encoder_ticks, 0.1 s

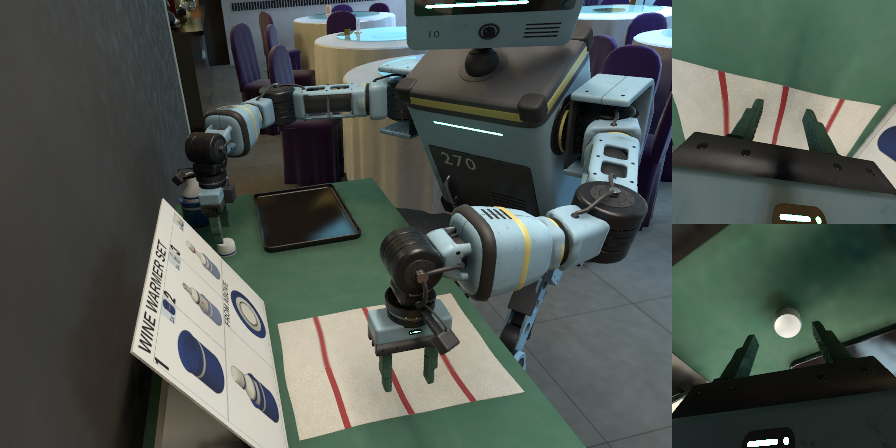R joints 119 55 -93 80 -89 87 -111, 574 -409 65, -1 0 -100, -70 -71 1, 76. L joints 112 25 -80 59 80 -92 90, 658 219 59, 1 -1 -100, 84 -54 1, 56. Torso joints 368. Base. Camera 1119 570 621, -61 -65 -46, -71 71 -6
3403,2679,986,2957,1030,3032,786,76,3321,2329,1141,2716,2961,1006,3076,56,368,0,0,2048

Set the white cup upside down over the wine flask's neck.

3399,2679,986,2957,1028,3027,785,76,3321,2328,1141,2716,2961,1006,3075,56,368,0,0,2048
